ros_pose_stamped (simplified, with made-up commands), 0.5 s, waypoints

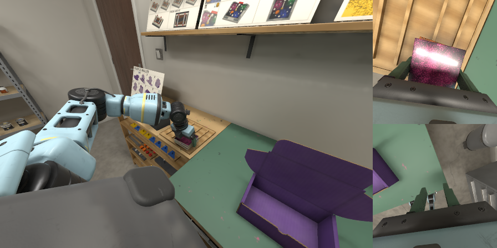R 461 -245 136, 4 0 -100, 0 -100 0, 40. L 491 492 25, 28 7 -96, 29 -96 1, 97. Base. Head 53 34. Camera 176 71 486, 50 66 -56, 80 -60 0
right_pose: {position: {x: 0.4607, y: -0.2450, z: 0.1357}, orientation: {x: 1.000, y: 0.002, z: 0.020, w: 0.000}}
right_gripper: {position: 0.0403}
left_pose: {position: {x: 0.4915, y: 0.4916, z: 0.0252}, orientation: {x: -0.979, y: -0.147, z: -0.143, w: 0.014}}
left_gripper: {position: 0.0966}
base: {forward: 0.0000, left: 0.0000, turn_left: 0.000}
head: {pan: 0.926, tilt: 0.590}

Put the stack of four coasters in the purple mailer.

right_pose: {position: {x: 0.4604, y: -0.2448, z: 0.1361}, orientation: {x: 1.000, y: 0.003, z: 0.020, w: 0.000}}
left_pose: {position: {x: 0.4793, y: 0.4295, z: 0.0710}, orientation: {x: -0.978, y: -0.147, z: -0.145, w: 0.015}}
left_gripper: {position: 0.0869}
base: {forward: 0.0002, left: -0.0002, turn_left: 0.000}
head: {pan: 0.910, tilt: 0.590}
